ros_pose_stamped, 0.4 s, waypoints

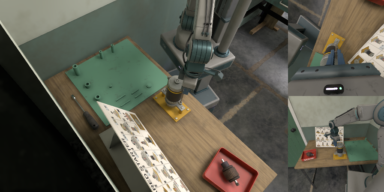R 331 369 183, 0 0 -100, 70 71 0, 9. Camera 701 711 910, -24 -46 -86, -90 44 1
pose: {position: {x: 0.3313, y: 0.3691, z: 0.1834}, orientation: {x: 0.379, y: 0.925, z: 0.001, w: 0.001}}
gripper: {position: 0.0091}

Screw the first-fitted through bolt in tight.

pose: {position: {x: 0.3364, y: 0.3716, z: 0.1832}, orientation: {x: 0.724, y: 0.690, z: 0.000, w: 0.002}}
gripper: {position: 0.0000}
